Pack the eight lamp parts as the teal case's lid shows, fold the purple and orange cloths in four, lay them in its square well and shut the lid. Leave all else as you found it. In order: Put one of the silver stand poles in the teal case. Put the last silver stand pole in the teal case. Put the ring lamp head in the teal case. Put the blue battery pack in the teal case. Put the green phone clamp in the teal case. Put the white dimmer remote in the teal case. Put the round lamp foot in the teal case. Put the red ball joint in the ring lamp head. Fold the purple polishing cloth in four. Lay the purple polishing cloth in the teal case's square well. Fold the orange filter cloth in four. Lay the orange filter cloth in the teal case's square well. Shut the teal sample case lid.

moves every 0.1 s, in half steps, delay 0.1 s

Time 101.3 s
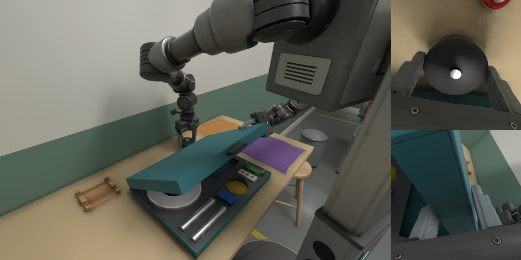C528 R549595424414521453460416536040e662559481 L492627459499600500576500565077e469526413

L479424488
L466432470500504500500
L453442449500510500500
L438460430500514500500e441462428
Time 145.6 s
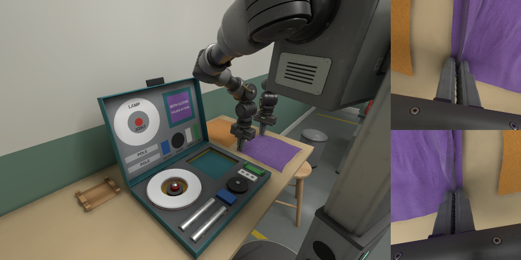C528 R598637496500600500427500569002e646529503 L559637456500600500572500431004e513533436

hold
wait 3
R498500504 L497502503
R495496507 L493498506
R491486511e489484506 L486488512
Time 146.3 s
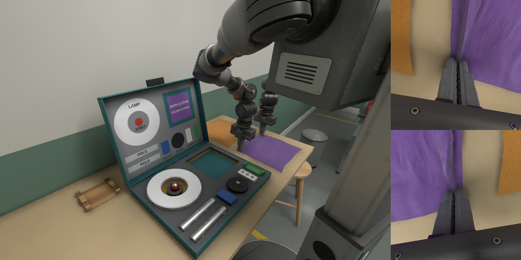C528 R598637496500600500427500569002e646529503 L559637457500600500572500431002e513533436

R486476513 L486478513
R487466510 L487466510
R493460501 L495460502
R506456492 L503456493
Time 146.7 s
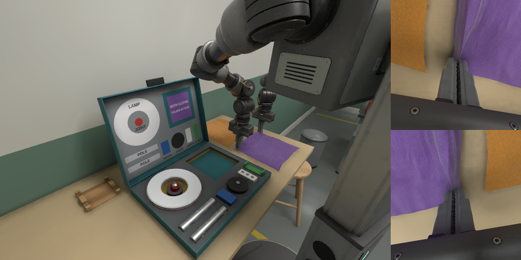C528 R596632498500600500427500569002e644525504 L556632459500600500572500431002e510530437

R515458485 L515458485e495472511
R523464477 L521462476
R524466475 L524466473
R527468472 L525470472
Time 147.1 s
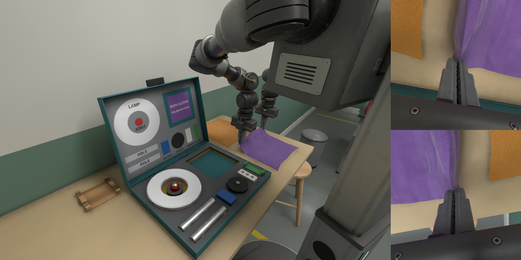C528 R599625495500600500427500569002e648521506 L559625456500600500572500431002e509525439

R528472471 L527474472
R529478469 L530476470
R530482470 L531480468
R532486466 L532486466
